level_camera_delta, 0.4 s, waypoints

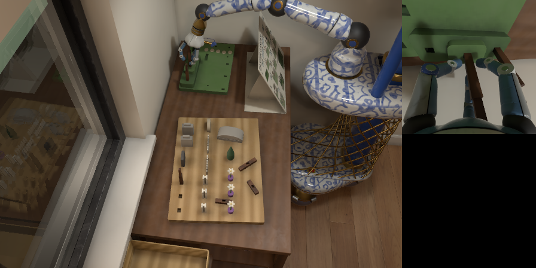R -100 1191 1367, -31 94 -14, -52 -29 -80, 33, tips 0 -24 146, 20 12 147, -22 13 146. Base. Camera 1299, -3 79 61, 100 4 0

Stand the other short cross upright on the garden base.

R500374488499504501499t500499500i501501500m502499500 B500500500
